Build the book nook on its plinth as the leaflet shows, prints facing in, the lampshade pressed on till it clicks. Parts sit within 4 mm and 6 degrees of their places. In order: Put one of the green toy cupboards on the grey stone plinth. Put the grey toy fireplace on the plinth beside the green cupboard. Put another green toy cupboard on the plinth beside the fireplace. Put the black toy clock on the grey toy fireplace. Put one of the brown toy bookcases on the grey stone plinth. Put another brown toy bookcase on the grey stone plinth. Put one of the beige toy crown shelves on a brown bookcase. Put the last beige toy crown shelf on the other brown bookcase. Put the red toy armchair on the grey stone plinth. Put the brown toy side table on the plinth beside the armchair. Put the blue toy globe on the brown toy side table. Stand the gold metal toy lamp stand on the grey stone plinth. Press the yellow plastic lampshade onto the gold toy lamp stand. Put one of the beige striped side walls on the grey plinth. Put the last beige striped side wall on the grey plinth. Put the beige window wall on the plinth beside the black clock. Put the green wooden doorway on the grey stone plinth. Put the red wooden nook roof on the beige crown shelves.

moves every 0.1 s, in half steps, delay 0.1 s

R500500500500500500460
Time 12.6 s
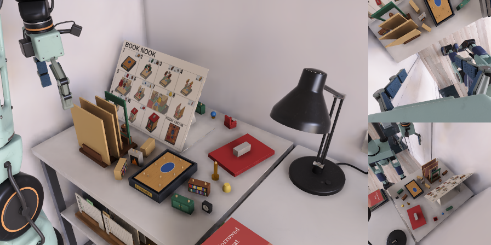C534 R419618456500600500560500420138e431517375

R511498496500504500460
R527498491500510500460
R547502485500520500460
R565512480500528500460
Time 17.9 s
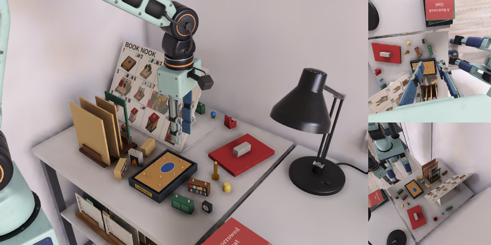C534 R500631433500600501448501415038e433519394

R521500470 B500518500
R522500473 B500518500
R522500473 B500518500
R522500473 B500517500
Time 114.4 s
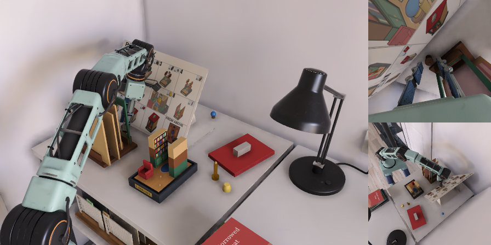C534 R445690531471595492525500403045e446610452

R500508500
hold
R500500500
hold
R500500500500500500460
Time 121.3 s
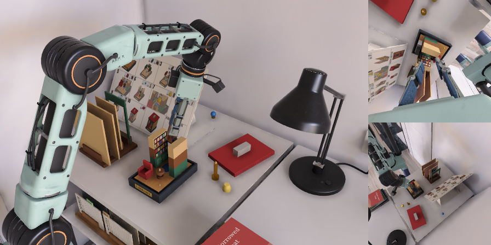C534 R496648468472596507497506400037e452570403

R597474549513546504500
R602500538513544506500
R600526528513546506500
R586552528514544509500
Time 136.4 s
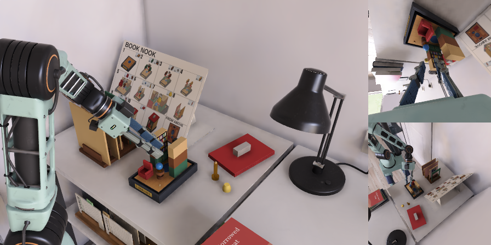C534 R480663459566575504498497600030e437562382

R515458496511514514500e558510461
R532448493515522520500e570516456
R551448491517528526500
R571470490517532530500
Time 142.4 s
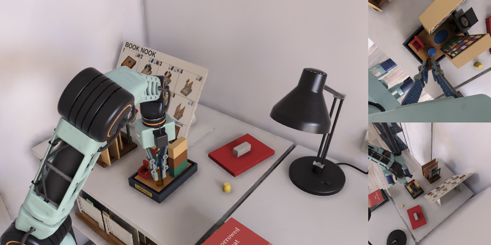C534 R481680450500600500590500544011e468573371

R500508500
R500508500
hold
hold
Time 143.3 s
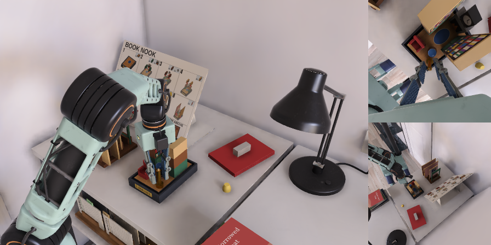C534 R481682450500600500590500544033e469573372

hold
R500498500
R500482500
R500460500
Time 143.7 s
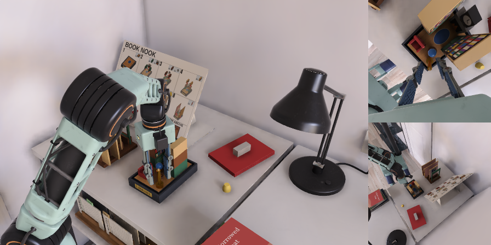C534 R481682450500600500590500544042e469573372

R504442497
R514436494
R548462488
R583496484
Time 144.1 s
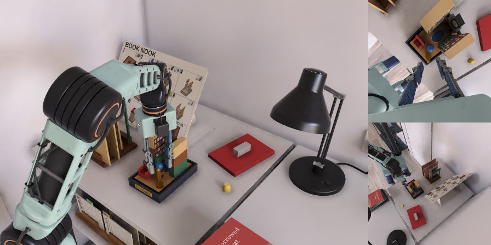C534 R484669449500600501590500544042e464571368

R603512494e561536498
R604512505e569542509
R603516512
R604524514
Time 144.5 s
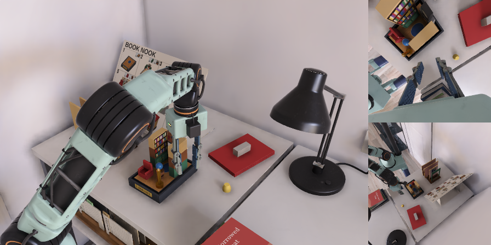C534 R505671448499600500590501544042e475577368

R597534515
R591540513
R575546510
R555546506e538542514
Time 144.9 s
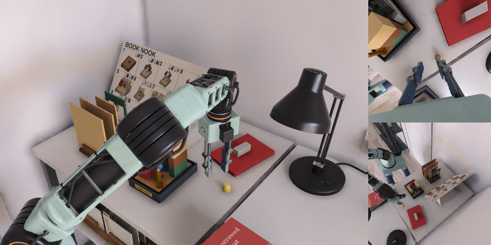C534 R526679451499600500590501544042e488588373

R531540504
R514532502
R504518502
hold
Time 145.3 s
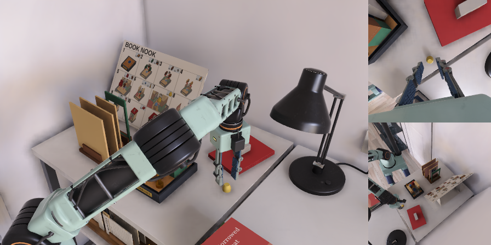C534 R532687451499600500590501544042e494595375

hold
hold
R500512500
R500524500
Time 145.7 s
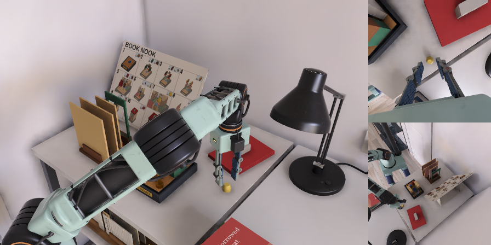C534 R532687451500600500590500544042e494595375

R500532500
R500532500
R500526500
R499518502
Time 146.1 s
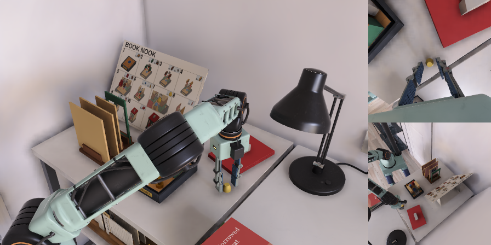C534 R532694451500600500590500544042e495597376

R500508500
R500504500
hold
hold
R500500500500500500460
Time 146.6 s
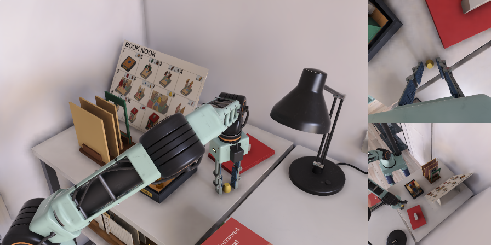C534 R531696451500600500590500544042e496597376

R500498500500500500460
R500500500500500500461
hold
R500500500
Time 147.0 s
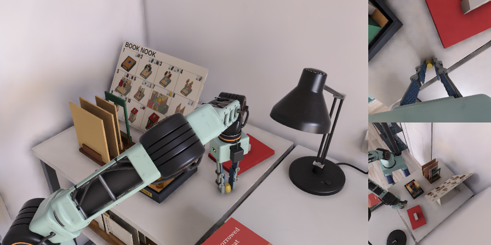C534 R531696451500600500590500544025e496597376

hold
R500498500
R500486500
R496472498
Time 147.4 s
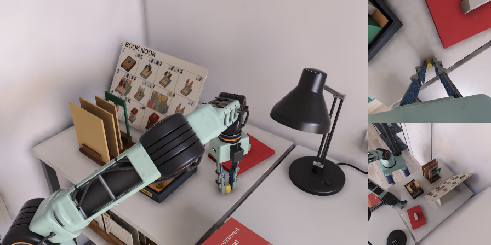C534 R531695451500600500590500544024e496597376

R478462494
R457460488e474468481
R436456480e462458473
R422456478e451450472
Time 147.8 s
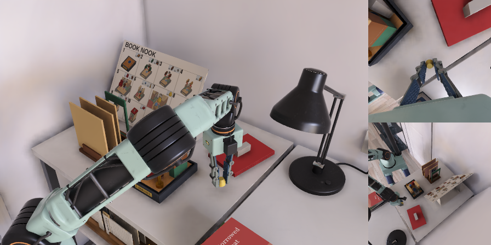C534 R525687450500600500590500544024e492592374

R414454481499502502500e445448476
R411454486e443452479
R410454493
R410454499
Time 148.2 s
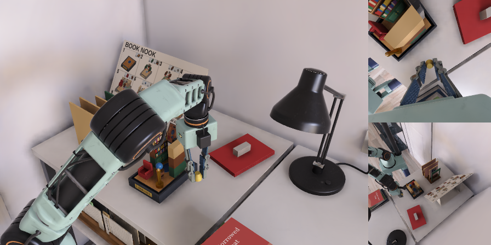C534 R507677446500600500590499543024e480581368

R413458505
R417460511
R428470516
R441480516
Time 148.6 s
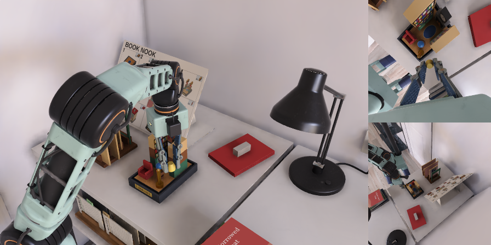C534 R488668447500600500590500543024e466572367

R464496511499502502500
R481508507
R491510505
R497504501
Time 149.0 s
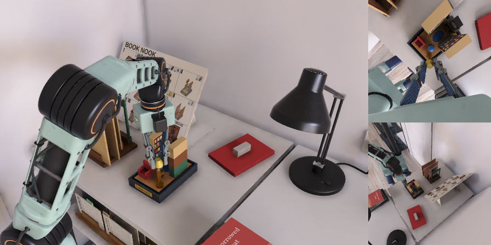C534 R481668450500600499590500543024e462570369

hold
hold
R499506502
R499512502502500501500
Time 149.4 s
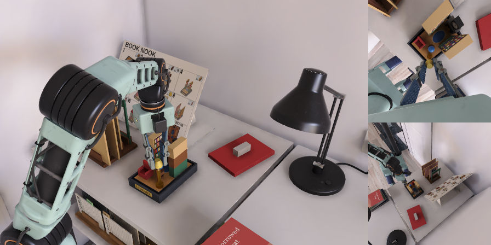C534 R481668450500600500590500543024e462570369

R500514500
R502510501e512506499
R500510500
R500510500
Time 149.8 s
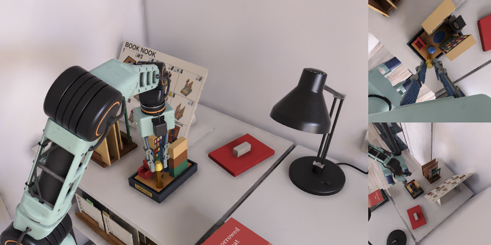C534 R481671450499600500590500543024e464571369

R500510500
R500508500
R500504500
hold
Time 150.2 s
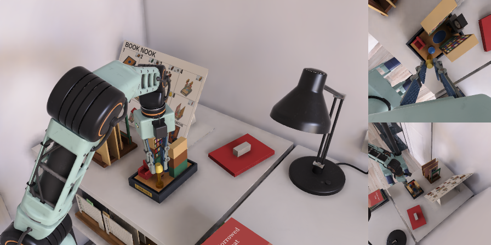C534 R481673450499600500590500543024e465571369

hold
R500506500
R500510500
R500512500
R500516500
R500518500
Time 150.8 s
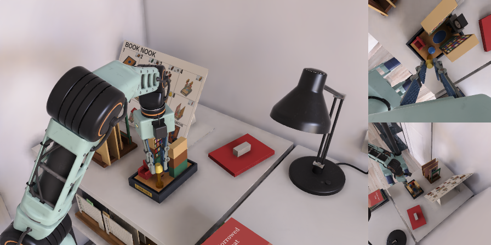C534 R481673450499600501590500543024e465571369

R500520500
hold
hold
hold
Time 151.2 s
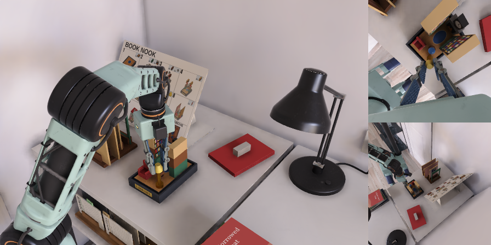C534 R481673450500600501590500543024e465571370

R500510500
R500506500
R500502500
R500498500
R500496500
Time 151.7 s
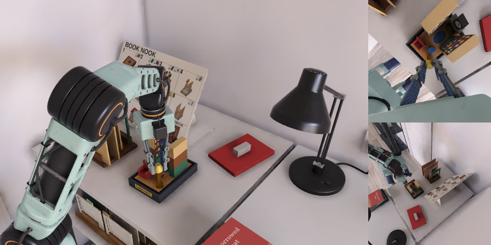C534 R481673450499600501590500543024e465571369

R500494500
hold
R500498500
hold
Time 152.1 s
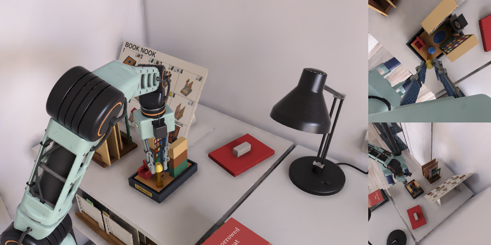C534 R481672450499600500590500543024e465571369

hold
R500502500
R500504500
R500506500
hold
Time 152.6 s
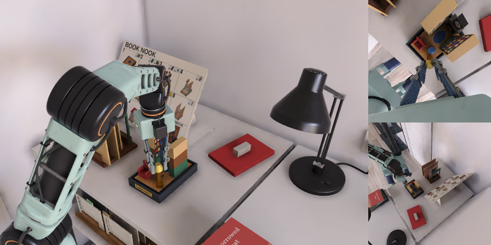C534 R481673450499600500590500543024e465571369

R500502500
hold
hold
R500502500500500500510
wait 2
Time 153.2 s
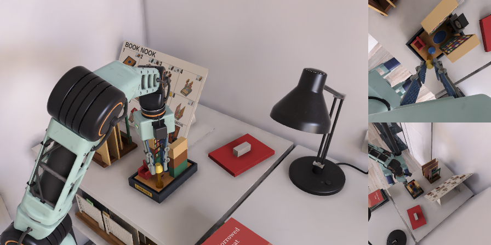C534 R481673450499600500590500543027e465571369

hold
R500490500
R500472500
R494456508
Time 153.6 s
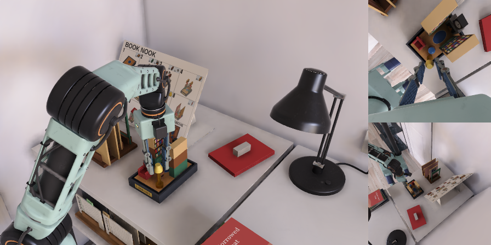C534 R481672450499600500590500543034e465571369

R484446519
R471440537500498500500
R457438553500492500500
R447440563500486500500
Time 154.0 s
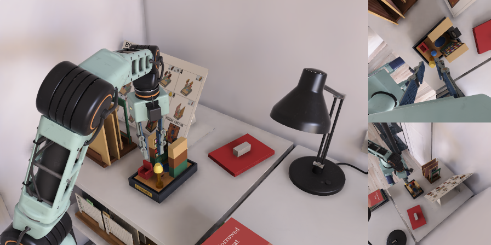C534 R477660456499600501590500544034e461569370

R444444566498484499500e507504550
R442448565500482500500
R441450567499482502500
R439452566500484500500
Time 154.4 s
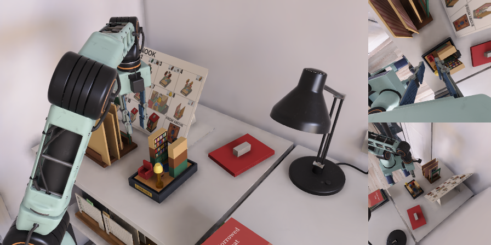C534 R464648470500600500584500555034e461569381

R434458568500482500500
R427468565500482500500
R421482567500482500500e504522575
R422496565502484501500
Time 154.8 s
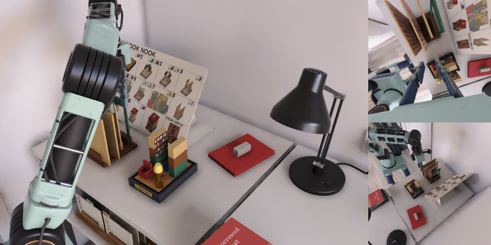C534 R450639484500600499576501565034e461572396

R425508564502484501500
R433514557500486500500
R441518549500490500500
R458522537502494501500
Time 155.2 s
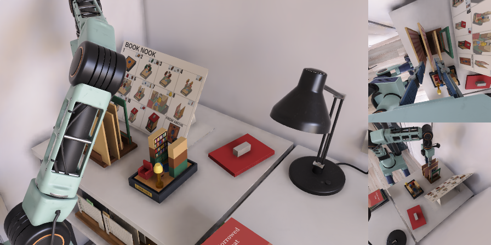C534 R434641497500600498568501573034e459578413

R476524522
R491518509
hold
hold
